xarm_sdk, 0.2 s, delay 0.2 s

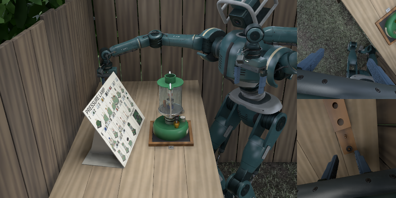R 522 -574 76, 0 0 -100, 80 -60 0, 42. L 314 273 332, 0 0 -100, 0 -100 0, 110. Base. Camera 1272 1047 881, -48 -75 -45, -83 55 -4
right.set_servo_cartesian([521.6, -573.9, 76.3, 179.9, 0.2, 52.8])
right.set_gripper_position(321)
left.set_servo_cartesian([314.1, 272.8, 331.8, 180.0, 0.0, 0.0])
left.set_gripper_position(850)
base.move(0.0, 0.0, 0.0)

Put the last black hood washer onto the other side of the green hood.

right.set_servo_cartesian([527.8, -581.8, 50.0, 179.6, 0.1, 52.9])
right.set_gripper_position(325)
left.set_servo_cartesian([314.3, 272.9, 331.7, 180.0, 0.0, 0.0])
base.move(-0.1, 0.0, 0.0)
